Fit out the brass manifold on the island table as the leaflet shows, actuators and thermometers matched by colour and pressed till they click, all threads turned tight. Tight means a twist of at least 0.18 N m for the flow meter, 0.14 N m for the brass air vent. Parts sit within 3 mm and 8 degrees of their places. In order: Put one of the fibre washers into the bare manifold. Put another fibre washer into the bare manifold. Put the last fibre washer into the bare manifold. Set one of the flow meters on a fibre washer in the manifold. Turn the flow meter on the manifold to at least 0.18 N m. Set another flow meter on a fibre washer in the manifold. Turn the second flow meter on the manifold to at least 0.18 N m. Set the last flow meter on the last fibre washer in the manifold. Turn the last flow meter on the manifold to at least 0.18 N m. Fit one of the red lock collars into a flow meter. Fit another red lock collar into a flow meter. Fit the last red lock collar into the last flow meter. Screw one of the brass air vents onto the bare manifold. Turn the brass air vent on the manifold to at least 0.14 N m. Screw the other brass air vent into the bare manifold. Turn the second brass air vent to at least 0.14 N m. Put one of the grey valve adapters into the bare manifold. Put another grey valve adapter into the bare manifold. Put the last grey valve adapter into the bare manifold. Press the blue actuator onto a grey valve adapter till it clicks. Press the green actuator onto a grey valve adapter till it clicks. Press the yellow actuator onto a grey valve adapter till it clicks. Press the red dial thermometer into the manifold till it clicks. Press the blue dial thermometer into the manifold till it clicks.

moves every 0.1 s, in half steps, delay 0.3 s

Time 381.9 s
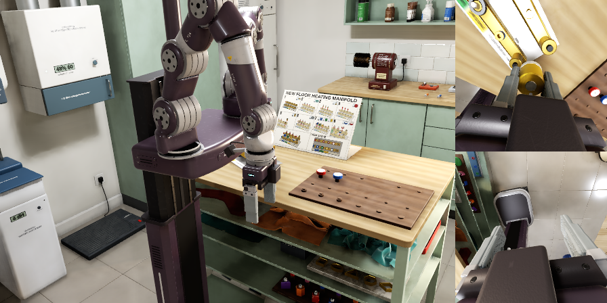C521 R512621465499600501451500413094e490501484 L525640680502600506598499478039e517521643

L431536578504478502500
L436538575503480501500
L454540555503486501500
L472536531
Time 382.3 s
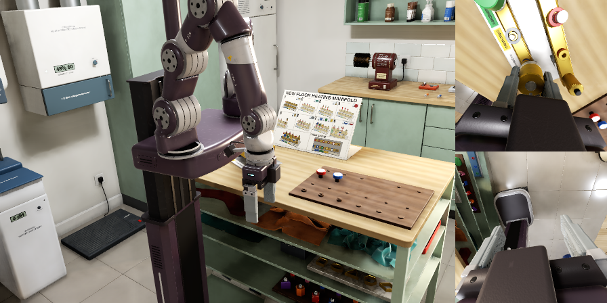C521 R512621465500600501451500413094e490501484 L509648699500600506600500497039e509532654

L487520513503498501500
hold
hold
hold
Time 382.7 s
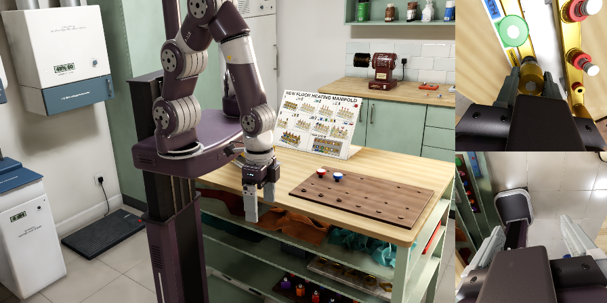C521 R512621465500600500451500413094e490501484 L504655705500600507600500502039e505541660

hold
hold
L502498499
L503498498
hold
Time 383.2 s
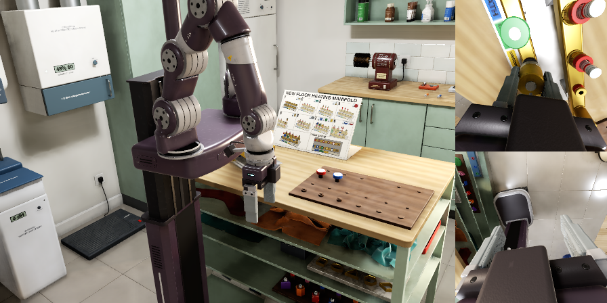C521 R512621465500600500451500413094e490501484 L504655705500600507600500502039e505541660

hold
hold
L498500497
L497504495500498500500
L496506493
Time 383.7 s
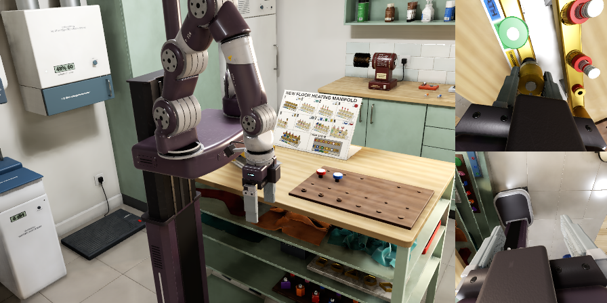C521 R512621465499600500451500413094e490501484 L504655705500600507600500502039e505541660

L497506495
L498504497
L499502498
L501504497
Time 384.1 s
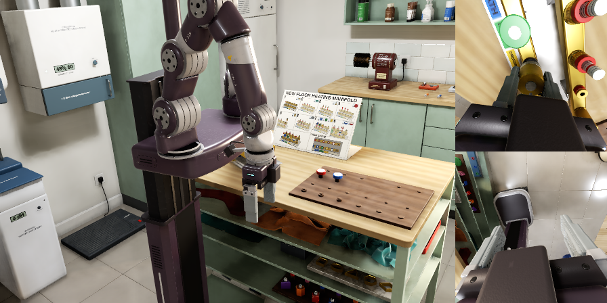C521 R512621465500600500451500413094e490501484 L504657705500600507600500503039e504542660

L501504497
L501504497
L499506498
L499508498
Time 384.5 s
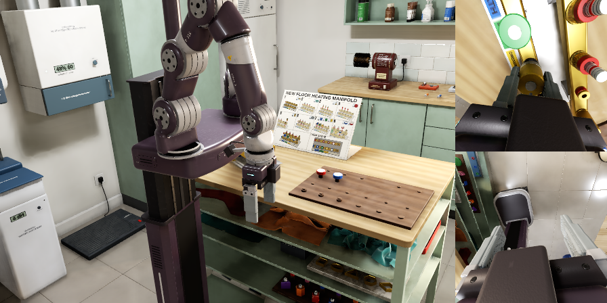C521 R512621465500600500451500413094e490501484 L504658705500600507600500503039e504543661

L499506498
L501506497
L501508497
L501506497
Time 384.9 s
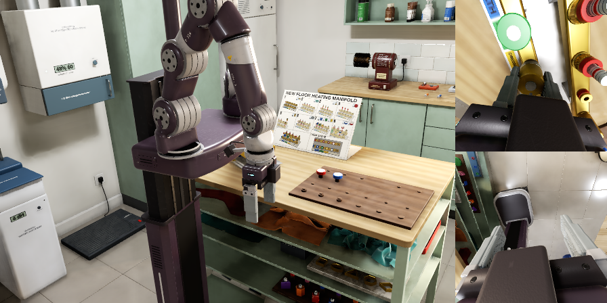C521 R512621465500600500451500413094e490501484 L503660705500600507600500503039e504545661

hold
hold
hold
L499506498
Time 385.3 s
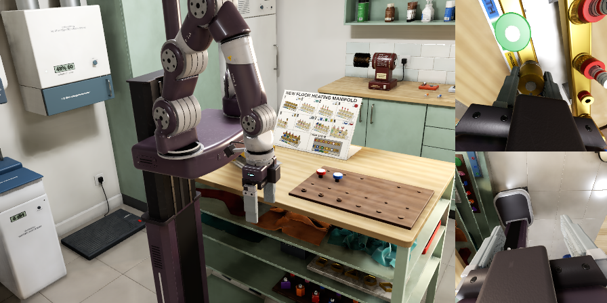C521 R512621465500600500451500413094e490501484 L504661705500600507600500503039e505546662

L499510498
L501514497
L501518497
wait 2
L501510497
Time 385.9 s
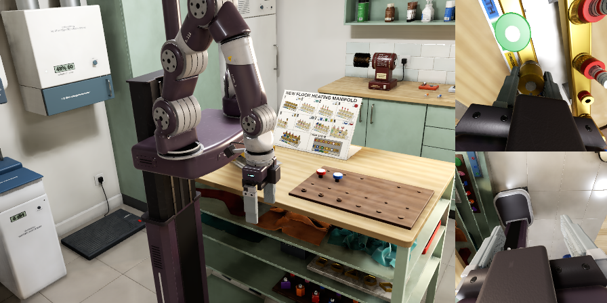C521 R511621464500600501451500413094e490501484 L504661705500600508600500503039e505546662

L501504497
L501500497
L501494497
hold
hold
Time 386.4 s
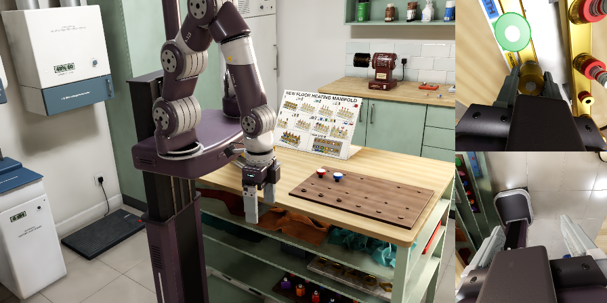C521 R512621465500600500451500413094e490501484 L504661705500600507600500503039e505546662

hold
L499496498500500500513
hold
hold
hold
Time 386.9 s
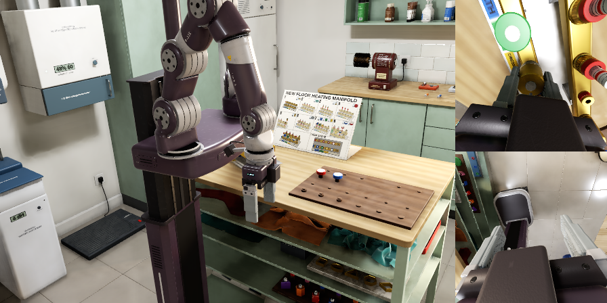C521 R512621465500600500451500413094e490501484 L504661705500600508600500503039e505546661

hold
hold
hold
L500498496
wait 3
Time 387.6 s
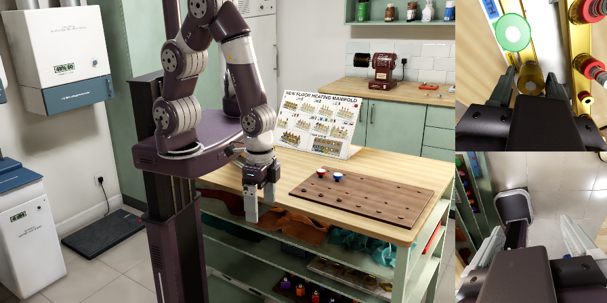C521 R512621465500600500451500413094e490501484 L504661705500600507600500503052e504546661

L502478492
L504458483
L512444459497502499500
L522442430
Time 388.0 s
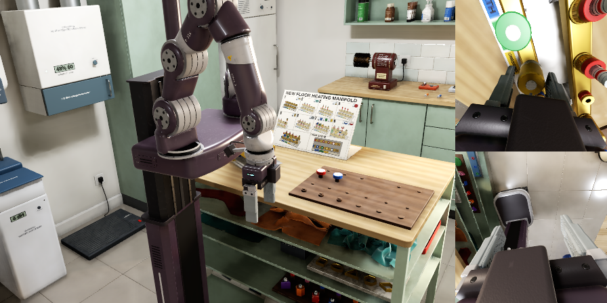C521 R512621465500600500451500413094e490501484 L504659704500600507600500503052e505544661

L530454411
L535472401
L545488402496502500500
L554498405
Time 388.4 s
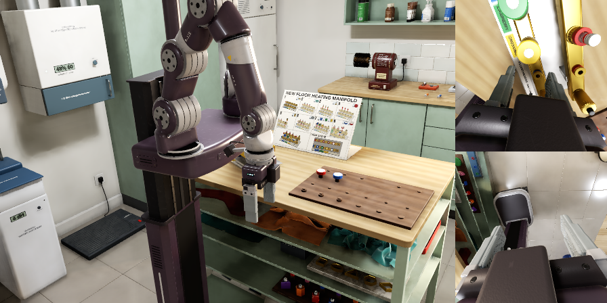C521 R512621465500600500451500413094e490501484 L509648689500600507600500502052e507530652

L564508413
L574512421496500498500
Re500498500 L582516428496502498500e558508471
L587520432
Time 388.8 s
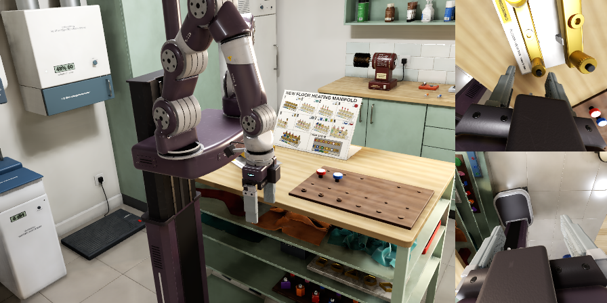C521 R512621465500600500451500413094e490501484 L519647672499600506600501501052e515525644

L590524437496502498500
L592526440
L594530446496502498500
L595530448496502498500
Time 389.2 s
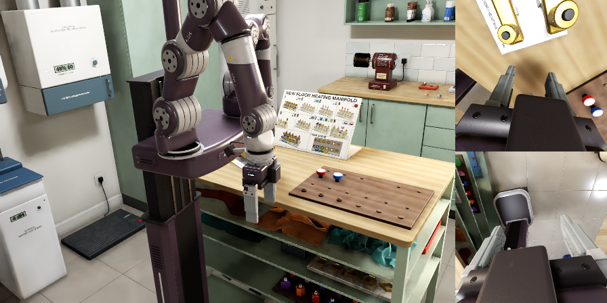C521 R512621465500600500451500413094e490500484 L537651658499600504600501500052e528527638

L595530448
L595528448496502498500
L593528449
L593530449
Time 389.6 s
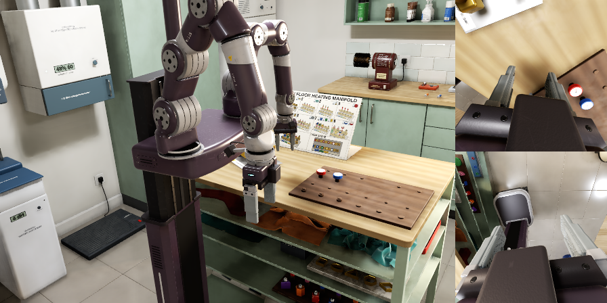C521 R512621465499600500451500413094e490501484 L559659646499600502600501499052e543533631

L592534450498500497500
L586536453
L565534464496502498500
L540530477
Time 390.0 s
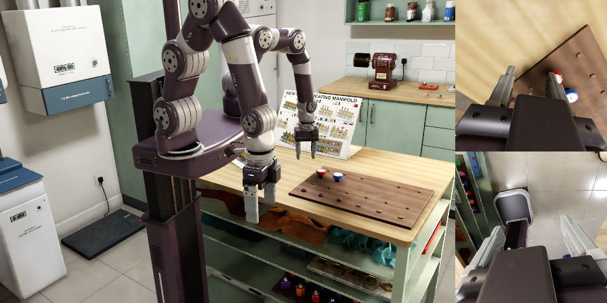C521 R512621465499600500451500413094e490500484 L579666636499600501600501499052e557541624

L519518488
hold
hold
hold
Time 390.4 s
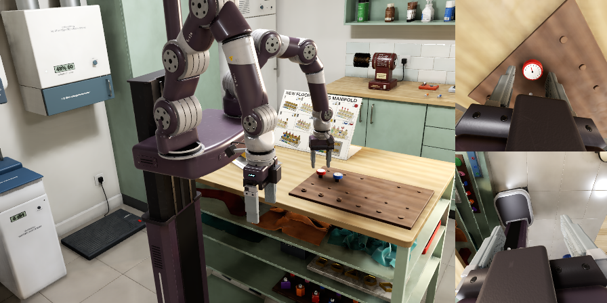C521 R512621465499600500451500413094e490500484 L586671632499600500600501498052e564549621

hold
hold
L498498501
hold
hold
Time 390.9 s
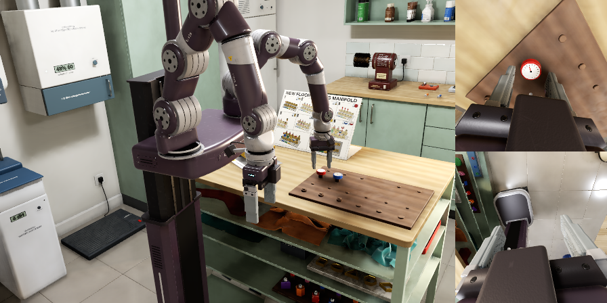C521 R512621465499600500451500413094e490501484 L587671632500600500600500498052e564549621

hold
L497504499
L497512499
L497518499
L497518499
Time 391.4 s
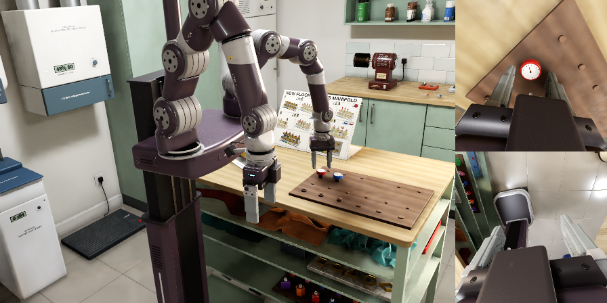C521 R512621465499600500451500413094e490501484 L587672632500600500600500498052e564549621

L497516499
L499514498
L497510499
L497506499
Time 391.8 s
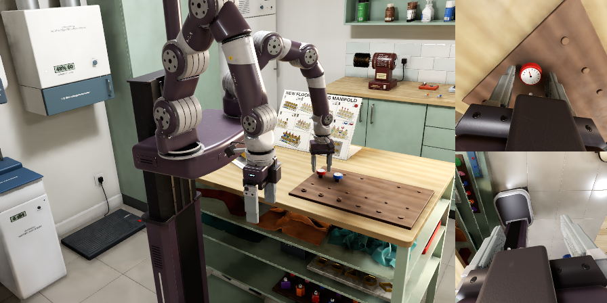C521 R512621465499600500451500413094e490501484 L587676632500600500600500498052e565553621

hold
hold
L498496501502500499460
L498498501502500499460
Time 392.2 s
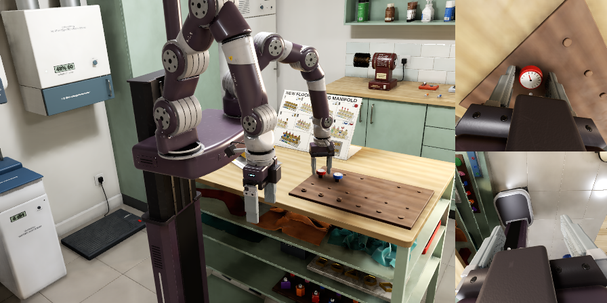C521 R512621465499600500451500413094e490501484 L587678632500600500600500498052e565555621

L497498499500500500463
hold
hold
hold
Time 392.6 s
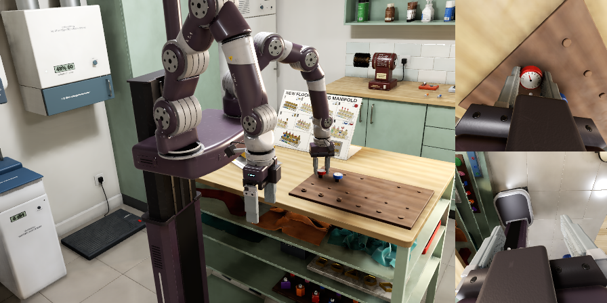C521 R512621465499600500451500413094e490501484 L587678632500600500600500498036e565555621

L498476501
L495454508
L483446537500504500500
L469450571500506500500
L460458591500510500500
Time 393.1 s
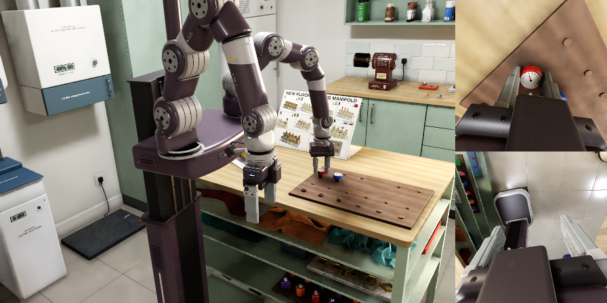C521 R512621465499600500451500413094e490501484 L587675632500600500600500498036e564551621

L458466599501512502500
L456470600501512502500
L458472599501514502500
L454472597501514502500
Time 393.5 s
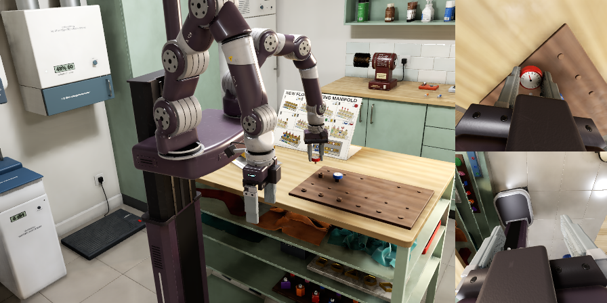C521 R512621465499600501451500413094e490501484 L580665647501600500600499492036e556544632

L451472596503514501500
L448472594503516501500
L441472591501516502500
L432470584501516502500
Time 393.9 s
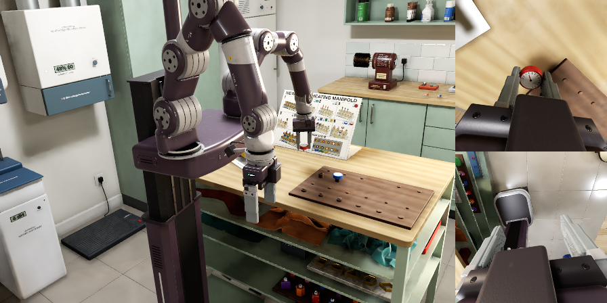C521 R512621465499600501451500413094e490501483 L571659671501600499598499480036e547542643

L425472577501514502500
L414472563502514503500
L403474548502514503500
L397478536501512502500
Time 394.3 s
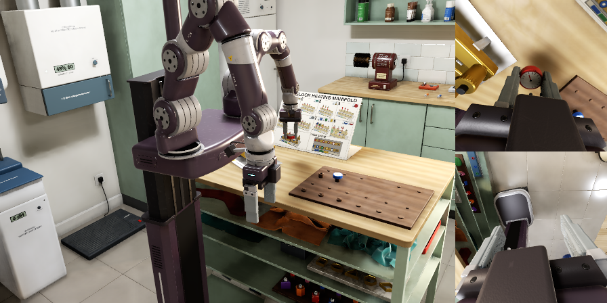C521 R512621465499600500451500413094e490501483 L557653689501600499595499469036e537541651

L400486524500510500500
L423502517501506502500
L451518509501504502500
L476516503
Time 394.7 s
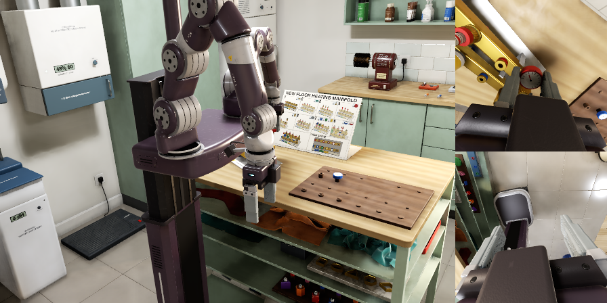C521 R512621465499600500451500413094e490501483 L537649698501600500592499460036e524538655

L493504500
hold
hold
hold
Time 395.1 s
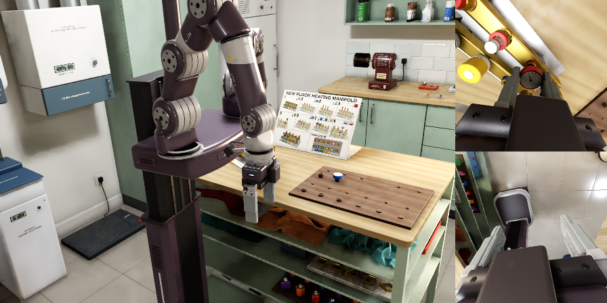C521 R512621465499600500451500413094e490501484 L530652699500600500591500459036e520540657

hold
L499500498
L499504498
L499506498
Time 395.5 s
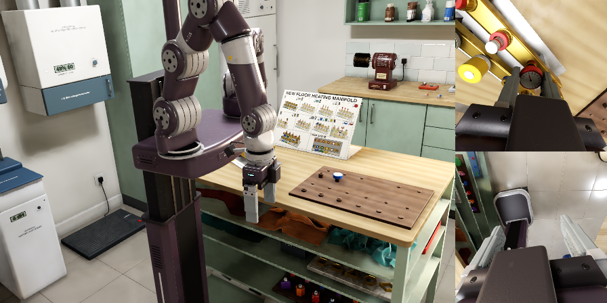C521 R512621465499600500451500413094e490501484 L530652699500600500591500459036e521540657

L499504498
L499504498
L499504498
L499504498
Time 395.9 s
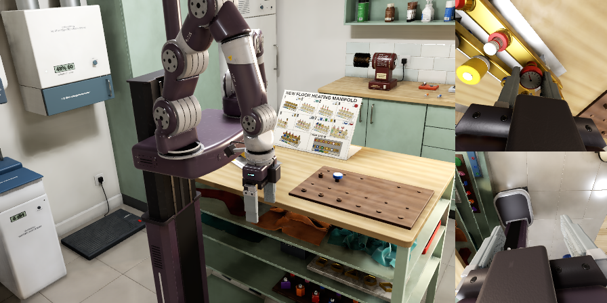C521 R512621465499600500451500413094e490501484 L530653699500600500591500459036e521541657

L499504498
L499506498
L499508498
L499508498
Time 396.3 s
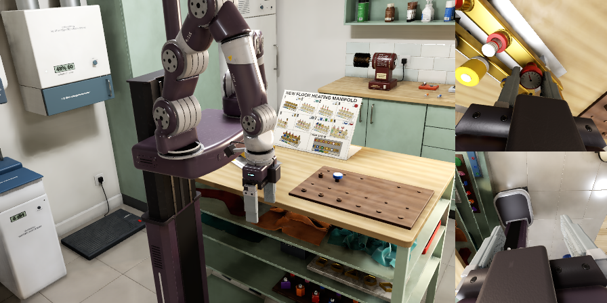C521 R512621465499600500451500413094e490501484 L530654699500600500591500459036e521542657

hold
hold
L499506498
L499510498
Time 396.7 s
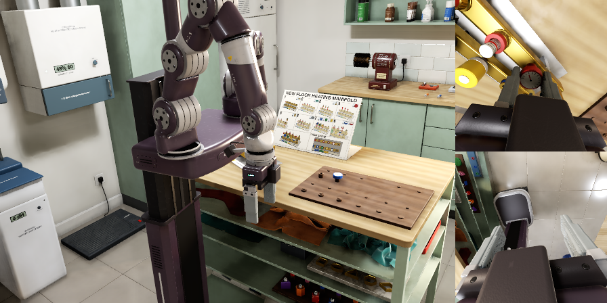C521 R512621465499600500451500413094e490501484 L530656699500600500591500459036e521543658

L499512498
L499514498
L499516498
L499520498
